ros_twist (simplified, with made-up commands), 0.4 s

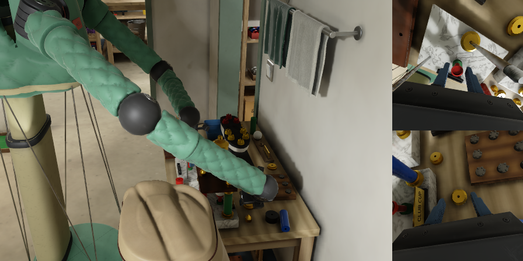R 805 -413 37, -8 64 -77, 99 11 -1, 60. L 582 -181 80, 0 1 -100, 34 -94 -1, 38. Base. Camera 548 -1619 980, 4 88 -46, 100 -4 0

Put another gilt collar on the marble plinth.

right_twist: {linear: {x: -0.002, y: 0.035, z: -0.041}, angular: {x: 0.00, y: 0.00, z: 0.00}}
right_gripper: {position: 0.060}
left_twist: {linear: {x: 0.000, y: 0.000, z: 0.000}, angular: {x: 0.00, y: 0.00, z: 0.00}}
left_gripper: {position: 0.038}
cmd_vel: {linear: {x: 0.000, y: 0.000}, angular: {z: 0.000}}
